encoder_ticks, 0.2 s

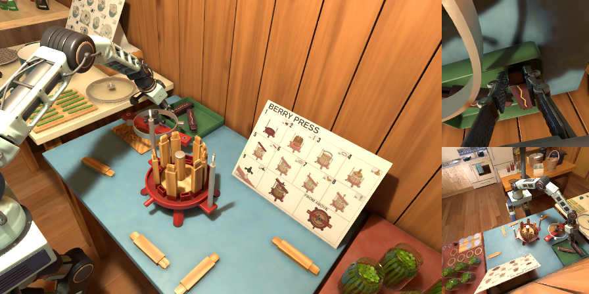R joints -23 63 6 65 -33 30 -131, 732 280 43, 47 1 -88, -1 100 1, 29. Torso joints 330. Base. Camera 79 -570 787, 58 48 -66, 68 -73 7
1789,2767,2115,2786,1670,2385,562,29,330,0,0,2048

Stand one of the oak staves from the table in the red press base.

1790,2766,2116,2786,1671,2385,561,29,330,0,0,2048
